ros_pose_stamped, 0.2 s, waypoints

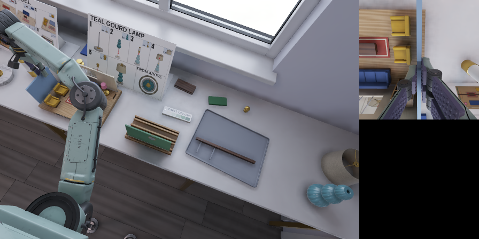R 670 439 149, 0 0 -100, 0 100 0, 5. Base. Camera 322 -220 911, 44 4 -90, 34 -93 12
pose: {position: {x: 0.6701, y: 0.4386, z: 0.1492}, orientation: {x: 0.002, y: -1.000, z: -0.001, w: 0.002}}
gripper: {position: 0.0052}
base: {forward: 0.0000, left: 0.0000, turn_left: 0.000}

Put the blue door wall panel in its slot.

pose: {position: {x: 0.6714, y: 0.4392, z: 0.1462}, orientation: {x: 0.002, y: -1.000, z: -0.001, w: 0.002}}
gripper: {position: 0.0000}
base: {forward: 0.0001, left: -0.0001, turn_left: 0.000}
